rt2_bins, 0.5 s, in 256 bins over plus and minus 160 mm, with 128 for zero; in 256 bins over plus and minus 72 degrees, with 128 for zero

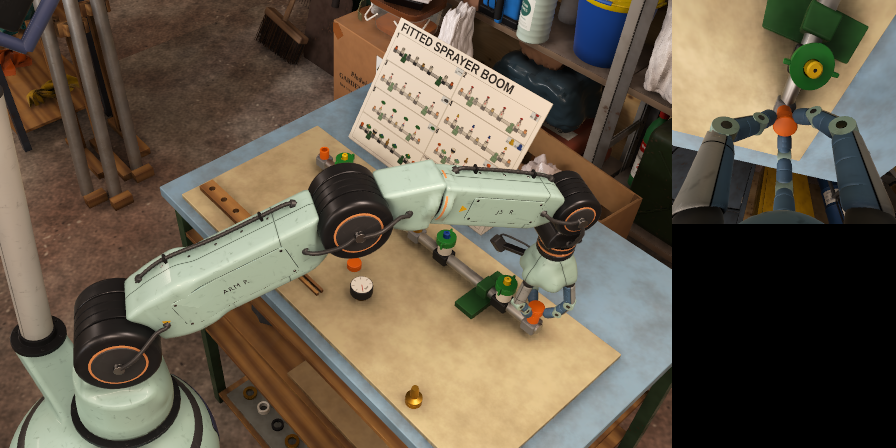R 594 -295 87, 0 0 -100, 98 -18 0, 23, tips 0 -18 146, 18 10 146, -17 11 146. Base. Camera -195 -682 1104, 46 54 -71, 76 -65 0

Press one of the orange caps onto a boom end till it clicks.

0 128 128 121 128 128 128 241 128 127 128 128 128 128 128 127 128 128 128 128
